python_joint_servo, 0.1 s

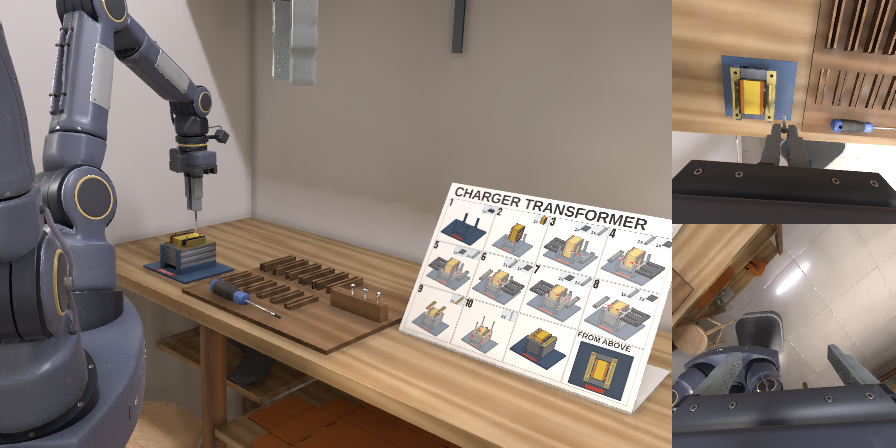R joints -92 14 -98 69 -6 111 -9, 346 -279 481, 0 0 -100, 0 -100 0, 110. L joints 46 7 -12 99 -9 58 -18, 252 554 170, 1 -1 -100, 59 -81 2, 8. Torso joints 526. Base. Camera 260 -889 493, 20 95 -25, 98 -20 3
right.servo_j([-1.611, 0.246, -1.719, 1.203, -0.111, 1.936, -0.150])
right.gripper.move(0.110)
left.servo_j([0.798, 0.130, -0.213, 1.723, -0.164, 1.004, -0.313])
left.gripper.move(0.008)
torso.move(0.526)
base.move(0.000, 0.000, 0.000)

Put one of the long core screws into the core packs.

left.servo_j([0.907, 0.162, -0.270, 1.672, -0.100, 0.997, -0.502])
left.gripper.move(0.000)
